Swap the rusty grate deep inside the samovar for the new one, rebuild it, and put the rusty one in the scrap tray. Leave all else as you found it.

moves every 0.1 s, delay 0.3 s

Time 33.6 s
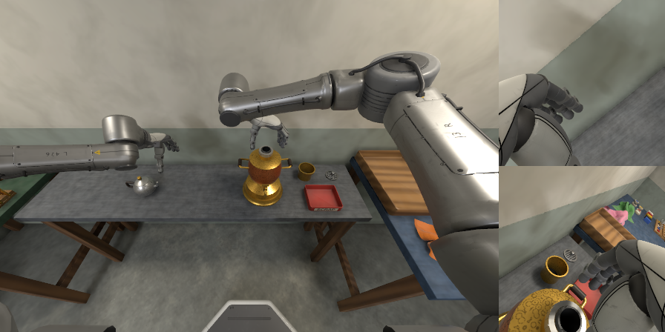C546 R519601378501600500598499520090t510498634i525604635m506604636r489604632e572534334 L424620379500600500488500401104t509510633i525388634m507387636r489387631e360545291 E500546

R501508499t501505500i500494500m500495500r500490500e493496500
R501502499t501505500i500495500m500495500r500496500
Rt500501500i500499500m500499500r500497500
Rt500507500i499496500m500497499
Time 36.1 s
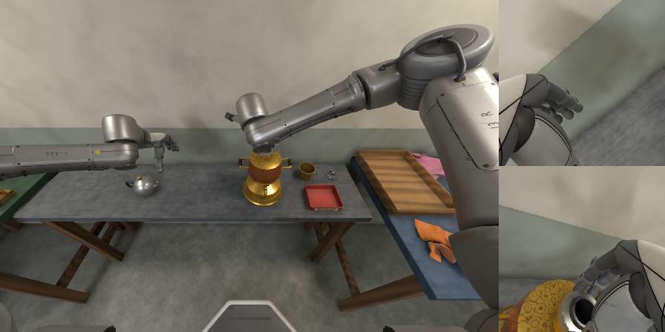C546 R518608377500600499542501591045t514522634i526581635m506584635r488578632e590525328 L424619379501600500488500401104t509510633i525388634m507387636r489387631e360545291 E500546

R505500499500440501500t501524494e529490482
R505500500500449501500t501524494r501497499e512482488
R504500501500464502500t501524494e499479494
R503500501500475502500t501524494
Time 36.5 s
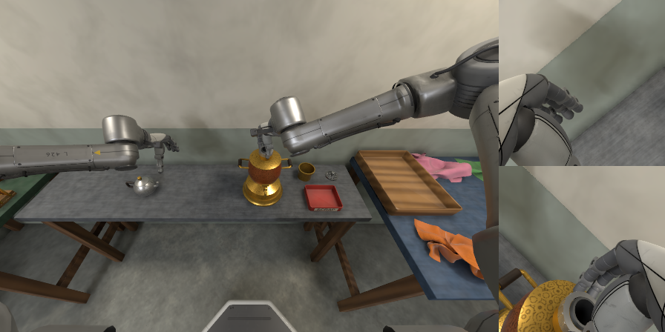C546 R518608377501600499460501592045t514522634i525581635m506584635r488578632e606523321 L424620379500600500488500401104t509510633i525388634m507387636r489387631e360545291 E500546

R503500501500479501500t501525494
R503500502500480500500t501525494e474472502
R503499503501481500500t501525494e487493504
R502500503501477499500t501525494
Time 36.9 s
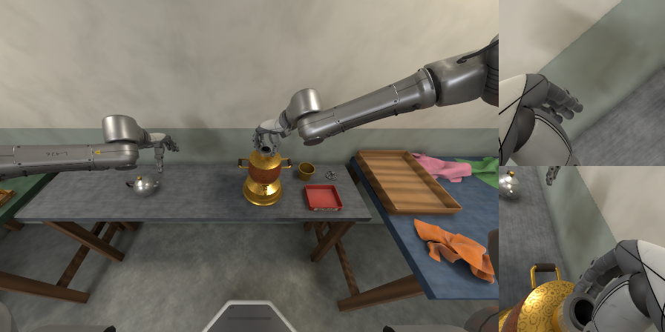C546 R519608377500600499423500564045t514521634i525581635m506584635r489577631e605517319 L424620379500600500488500401104t509510633i525388634m507387636r489387631e360545292 E500546

R503500503500471500500t501525494
R503500502499466501500t501526494i498489498r500499500
R502499503500461501500t501525494 L501500500
R501499503500452500500t501525494
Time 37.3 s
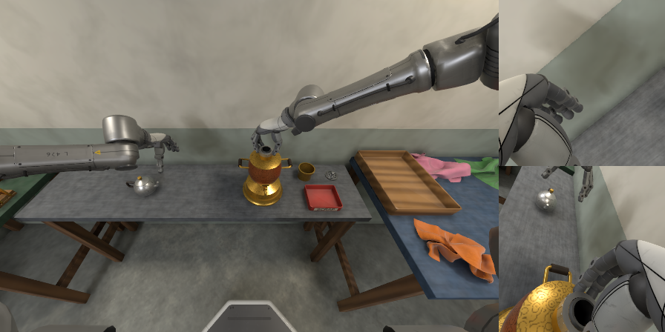C546 R519608377501600500406501534045t514521634i525580635m506583635r489576631e605520321 L424620379501600500488500401104t509510633i525388634m507387636r489387631e361545292 E500546

R500499502500454501500t502525494i498487497m500491498
R499499502499471501500t502525494
Rt502525494
Rt502525494
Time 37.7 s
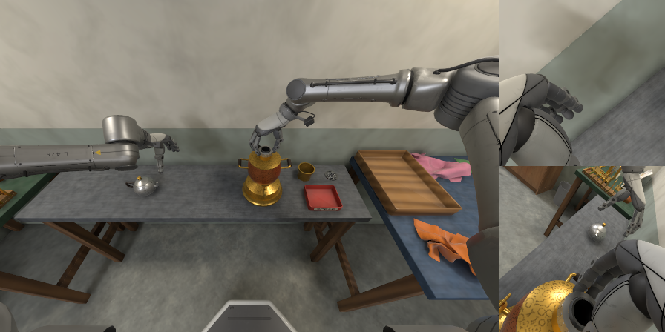C546 R519608377500600500403500475045t514521634i525580635m506584636r489576631e600539327 L424620379500600500488500401104t509510633i525388634m507387636r489387631e360545292 E500546

Rt502525494
R500499499t502525494
Rt502525494
Rt502525494
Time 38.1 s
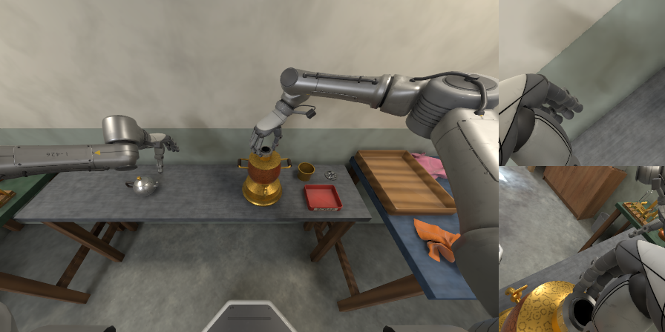C546 R520608377500600499408500460045t514521634i525580635m507584636r489576631e598540328 L424620379500600500488500401104t509510633i525388634m507387636r489387631e360545292 E500546

Rt502525494
Rt501518496i499491498m500494498
R498499501t500505500i500497500m500498500r500499500
R497499502500499501500t500499500i500501500m500501500r500501500
hold
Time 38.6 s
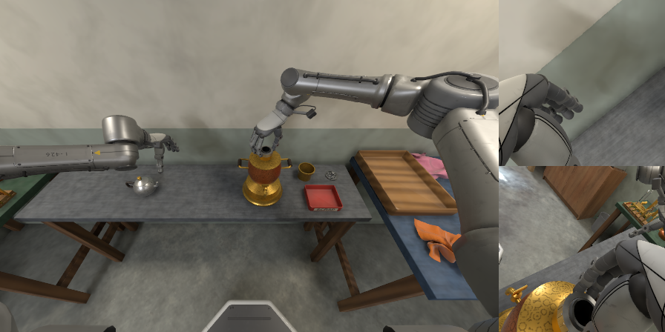C546 R520608377500600499408500460045t514521634i525580635m507584636r489576631e599540327 L424620379500600500488500401104t509510633i525388634m507387636r489387631e360545291 E500546

R499500501500505500500i499501500m500501500r500502500
R500500499500526499500t500501500i500501500m500502500r500502500
R501499498501545499500t500499500i500503500m500504500r500504500e527473484
R502499497501547501500t499494500i500507500m500507500r500509500
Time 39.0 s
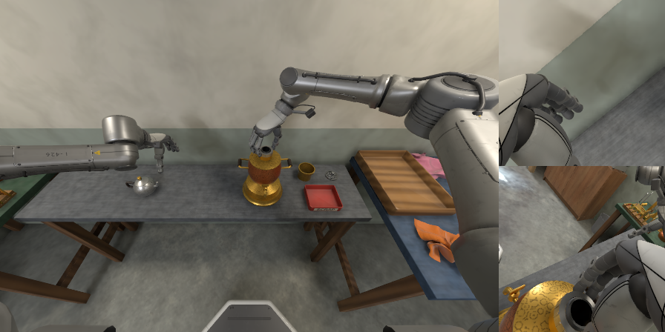C546 R519608377500600499408500461050t513517634i526582635m507585636r489577631e598540327 L424620379500600500488500401104t509510633i525388634m507387636r489387631e360545291 E500546

R501498497501540502500t499492500r500511500e509461487
R500499498500536501500t499495500i499504500m500502500r500509500
R500499499500533500500t500499500m500499500
R500499497500530500500e498481495
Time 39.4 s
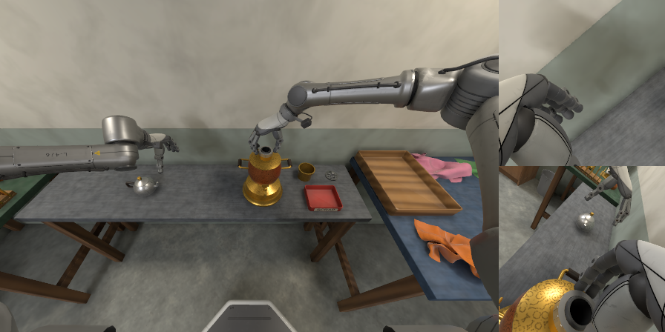C546 R519608377501600499401501513059t513514634i526587635m507590636r489584631e606531323 L424620379500600500488500401104t509510633i525388634m507387636r489387631e360545291 E500546

R500499496500527500500e513515498
R501500497501527501500e521536500
R502501499501533501500
R500500500501545500500
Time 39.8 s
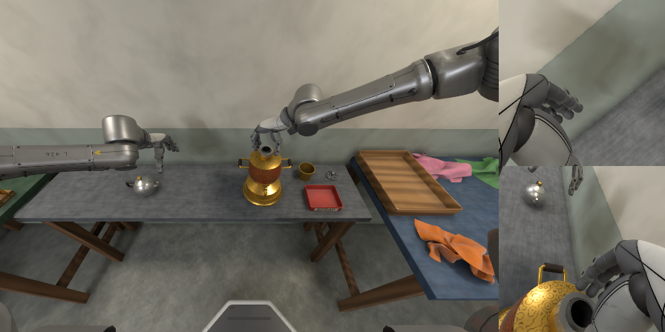C546 R519608377501600498419502559063t512512634i525590635m507590636r489591631e607519319 L424620379501600500488500401104t509510633i525388634m507387636r489387631e361545291 E500546

R498499500501555500500e481519515
R497498500501559500500
R498499500501559499500
R499500500500559499500e447504523
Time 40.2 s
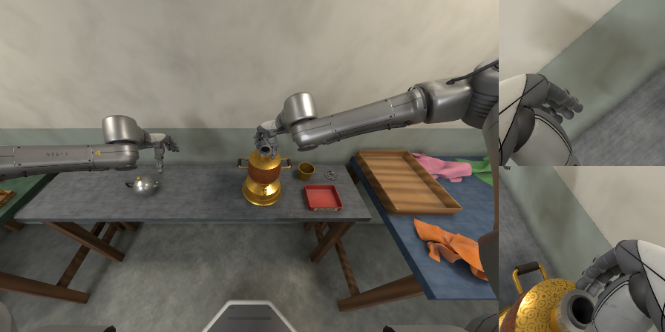C546 R518608377500600499457501590062t512512634i525590635m507590636r489591631e609529320 L424620379500600500488500401104t509510633i525388634m507387636r489387631e360545291 E500546

R500500500500559498500e443497520
R500499500499559498500e440496517
R501499500499559498500e444500513
R502499499499559498500e443490508
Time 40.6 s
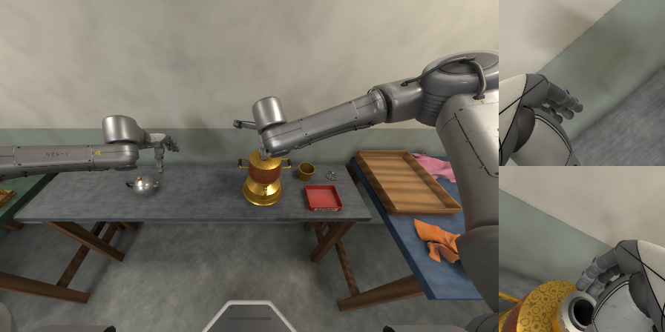C546 R518608378498600500548501588062t512512634i525590635m507590636r489591631e589532330 L424620379500600500488500401104t509510633i525388634m507387636r489387631e360545291 E500546

R502499499499549498500e449483503
R501497499499527499500
hold
hold
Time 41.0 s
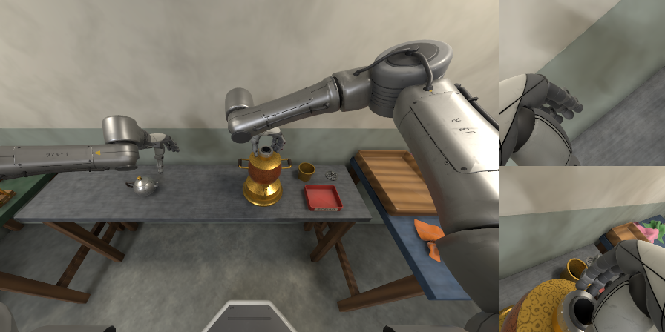C546 R518608378499600500596501528062t512512634i525590635m507590636r489591631e569528333 L424620379500600500488500401104t509510633i525388634m507387636r489387631e361545291 E500546

hold
hold
hold
R501499499
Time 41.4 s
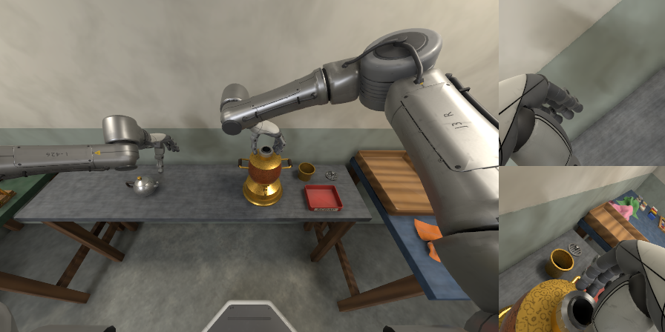C546 R519608378499600499598501520062t512512634i525590635m507590636r489591631e567527334 L424620379500600500488500401104t509510633i525388634m507387636r489387631e360545291 E500546

hold
hold
hold
hold
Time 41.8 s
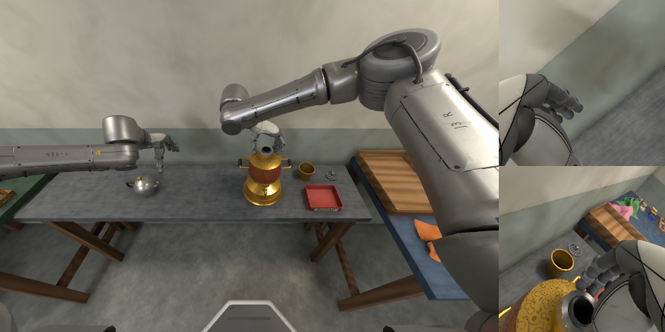C546 R519608378499600499598501521062t512512634i525590635m507590636r489591631e567527334 L424620379500600500488500401104t509510633i525388634m507387636r489387631e361545291 E500546

Rt501503500i500497500m500496500r500497500
Rt501505500i500495500m500495500r500495500
R502499499501499500500m500495500r500495500
Rt501504500i500495500m500494500r500495500
R501499498500500500500t501504500i500495500m500500499r500495500
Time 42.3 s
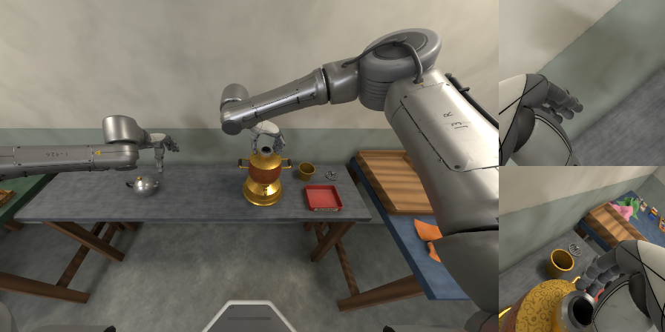C546 R519608378499600499598501521057t513514634i525587635m507587636r489588631e567527334 L424620379500600500488500401104t509510633i525388634m507387636r489387631e360545291 E500546

Rt501504500i500495500r500495500
Rt501504500i501500500r500495500
Ri500497499m500498500
Rt501513498i499491499m500494500
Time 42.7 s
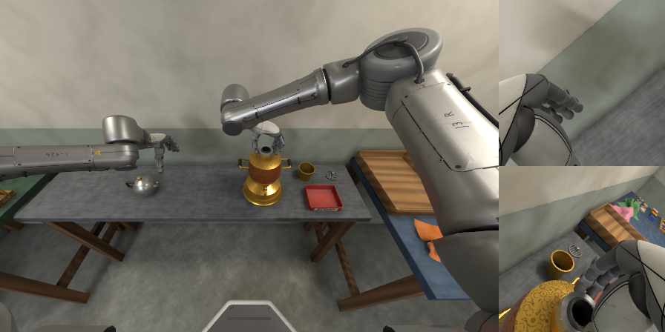C546 R519608378500600499598501521050t513518634i525583636m507586635r489582631e567527333 L424620379500600500488500401104t509510633i525388634m507387636r489387631e360545291 E500546

R501500499500496500500t502522495i498485497m500492499
R500500499500477500500t502524494i498483497m500492498e510495498
R500500498500456500500t502525494i499482497m500490498r500499500
R500499497501444501500t502524494r500498500e540490492
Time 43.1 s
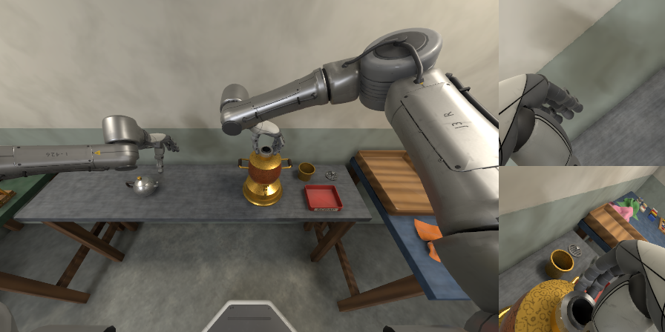C546 R519608378500600499598500521048t514520634i525583635m507585635r489579631e567527333 L424620379500600500488500401104t509510633i525388634m507387636r489387631e360545291 E500546

R501499497500442501500t501524494
R501499497500441501500t501524494e551498487
R502500497500441501500t501524494
R502500497500441502500t502525494e551504482
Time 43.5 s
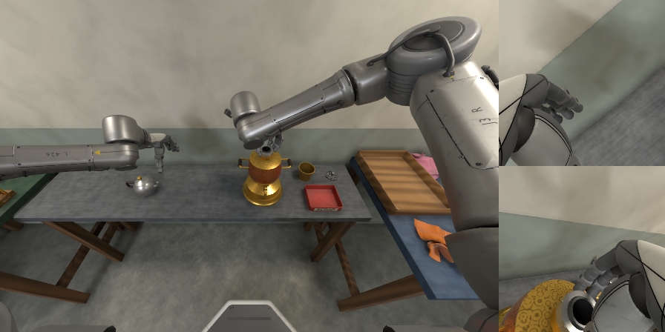C546 R518608378500600499560500580046t514521634i526582636m506584635r489577631e581522330 L424620379500600500488500401104t509510633i525388634m507387636r489387631e360545291 E500546

R502500498500441502500t501525494
R503500498499441501500t501525494e535497482
R503500499499444501500t501525494e518485486
R502500499500458502500t501524494
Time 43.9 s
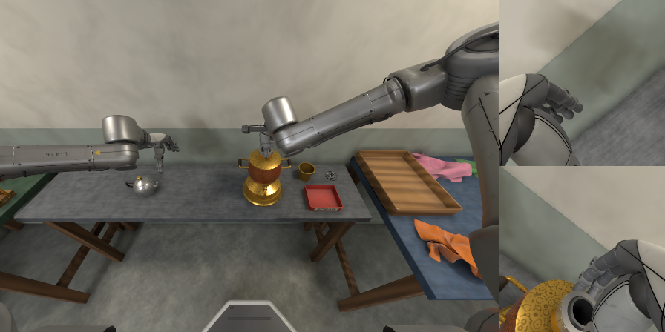C546 R518608377501600500490500600046t514521634i526582636m506584635r489577631e597522325 L424620379500600500488500401104t509510633i525388634m507387636r489387631e360545291 E500546

R502500500500473502500t501524494
R502500500499481501500t501525494
R501500499499483500500t501525494e468467502
R501500502501484500500t501525494e480484503
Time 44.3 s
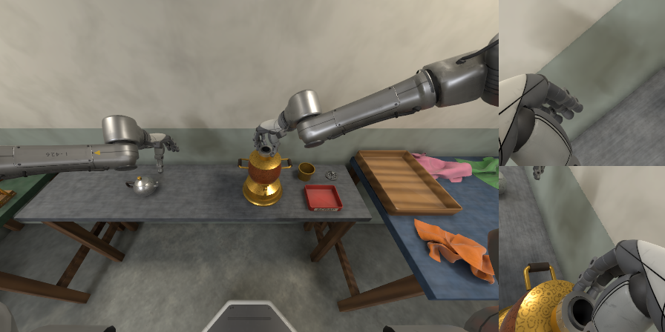C546 R519608377500600500426500568046t514521634i526581636m506584635r489577631e605516319 L424620379500600500488500401104t509510633i525388634m507387636r489387631e360545291 E500546

R502500501501484500500t501525494e504514504
R503500501500480500500t502526494i497485497m501492498e519538506
R502500500499473500500t502526494e523556508
R502500500499467500500t502526494e518567510
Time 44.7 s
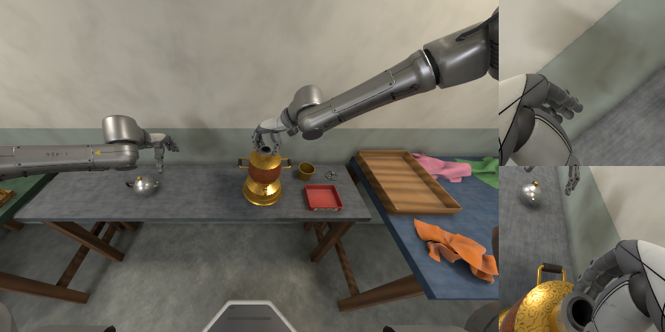C546 R519608377500600500414500551046t514520634i526580636m506583635r489577631e599509319 L424620379501600500488500401104t509510633i525388634m507387636r489387631e361545292 E500546

R503500501499463500500t502526494
R502500501500455500500t502526494
R500500501500450500500t502525494
R500499501499465501500t502525494
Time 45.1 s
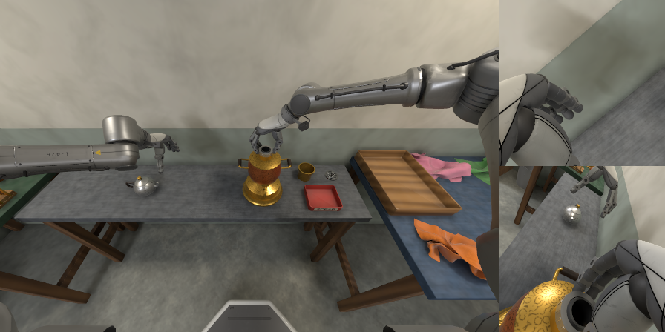C546 R519608377500600500400500507046t514521634i526581636m507584635r489577631e607533322 L424620379500600500488500401104t509510633i525388634m507387636r489387631e360545292 E500546

R500499500499485501500t502525494
Rt502525494
Rt502525494i497484496
R500499499500500500500t502525494
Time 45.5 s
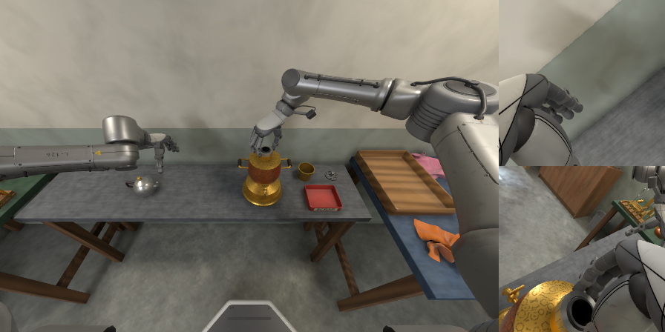C546 R519608377499600500408499460046t514521634i526581636m507584635r489577631e600543327 L424620379500600500488500401104t509510633i525388634m507387636r489387631e360545291 E500546

Rt502525494
R500499499t502526494
Rt502526494
Rt502522495i497487497m500493498
Rt501509498i499495499m500497499
R500499500499500499500t500499500i501500500m500501500
R500499501i500501500r500501500
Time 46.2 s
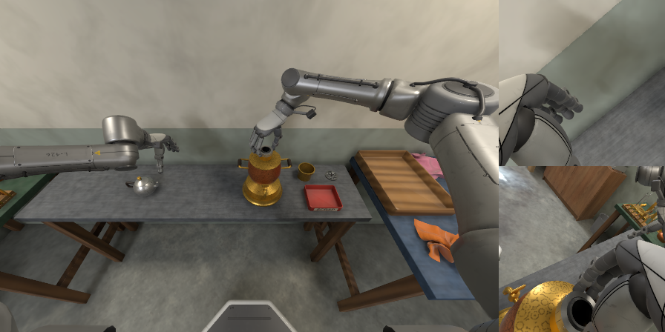C546 R519608377499600500409499459046t514520634i526581635m507583635r489577631e599543327 L424620379500600500488500401104t509510633i525388634m507387636r489387631e360545291 E500546

R500499500500502500500m500501500r500502500
R501500499500520500500t500501500i499501500m500501500
R503500498500541499500t500499500i500502500m500503500r500503500e527478485
R503499497500548500500t499495500i500506500m500506500r500507500
R502497497501543501500t499492500i499507500m500506500r500511500
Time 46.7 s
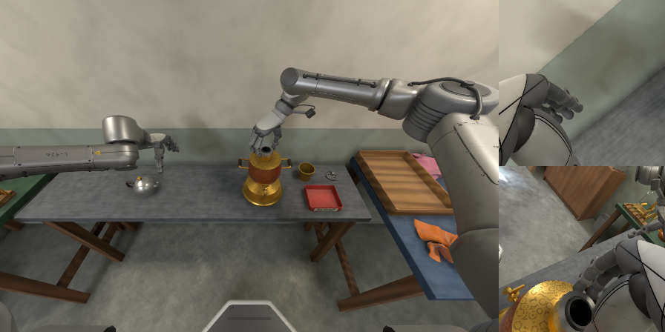C546 R519608377500600500408500462051t513517634i526583635m507584635r489578631e601542326 L424620379500600500488500401104t509510633i525388634m507387636r489387631e360545291 E500546

R500498498501538501500t499495500i499506500m500504500r500510500e503460490
R500499499500535500500i499502500m500501500
R500499498500532500500t500501500m500499500e492467495
R500499497500530501500
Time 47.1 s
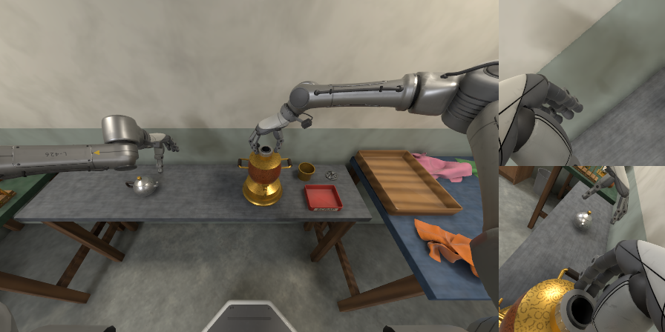C546 R519608377500600500403500523062t512512634i525589636m507590635r489587632e608527320 L424620379500600500488500401104t509510633i525388634m507387636r489387631e360545291 E500546

R499499496500530501500
R500500498500536500500
R500500500501547500500
R499499500501555500500e482520515
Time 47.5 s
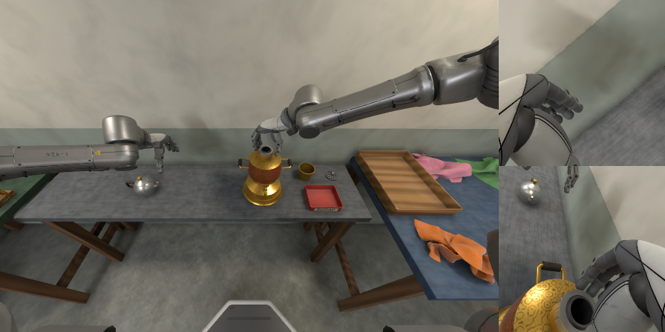C546 R519608377500600499422501563063t512512634i525590636m507590635r489591631e609522319 L424620379501600500488500401104t509510633i525388634m507387636r489387631e361545291 E500546

R498499500501559500500e465508520
R498499500501559499500
R499499500501559498500e447502522
R500498500500559498500
